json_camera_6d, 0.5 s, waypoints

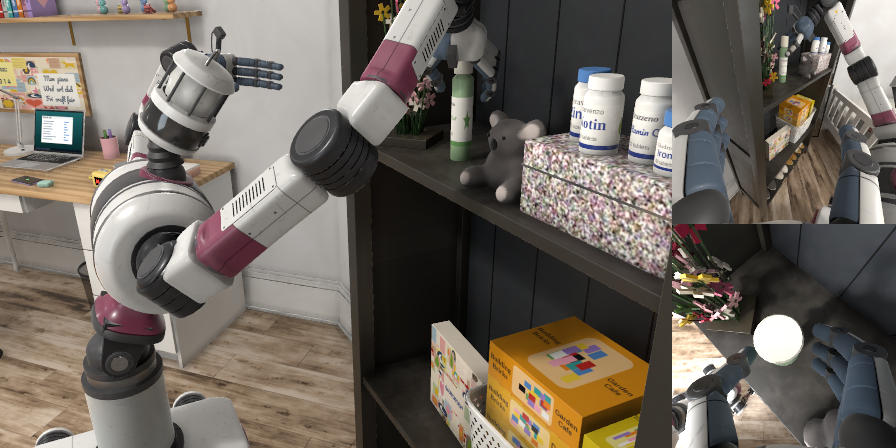R 228 -251 1077, 26 50 83, 94 8 -34, 65, tips 0 -41 145, 23 41 147, 0 41 147, -23 41 147. L -179 -318 1335, 83 33 -44, -54 34 -77, 126, tips 0 76 145, 23 -74 147, 0 -74 147, -23 -74 147. Camera 1507, -4 -93 -37
{"right": {"position": [0.228, -0.251, 1.077], "rotation": [0.234, -0.863, 0.447, 0.937, 0.078, -0.341], "gripper": 0.065, "thumb": [0.000, -0.041, 0.145], "index": [0.023, 0.041, 0.147], "middle": [0.000, 0.041, 0.147], "ring": [-0.023, 0.041, 0.147]}, "left": {"position": [-0.179, -0.318, 1.335], "rotation": [0.105, -0.882, -0.460, -0.543, 0.337, -0.769], "gripper": 0.126, "thumb": [0.000, 0.076, 0.145], "index": [0.023, -0.074, 0.147], "middle": [0.000, -0.074, 0.147], "ring": [-0.023, -0.074, 0.147]}}

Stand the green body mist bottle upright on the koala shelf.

{"right": {"position": [0.197, -0.275, 1.028], "rotation": [0.234, -0.863, 0.447, 0.937, 0.077, -0.341], "gripper": 0.076, "thumb": [0.000, -0.047, 0.145], "index": [0.023, 0.046, 0.147], "middle": [0.000, 0.046, 0.147], "ring": [-0.023, 0.046, 0.147]}, "left": {"position": [-0.180, -0.318, 1.335], "rotation": [0.105, -0.881, -0.461, -0.543, 0.338, -0.769], "gripper": 0.126, "thumb": [0.000, 0.076, 0.145], "index": [0.023, -0.074, 0.147], "middle": [0.000, -0.074, 0.147], "ring": [-0.023, -0.074, 0.147]}}
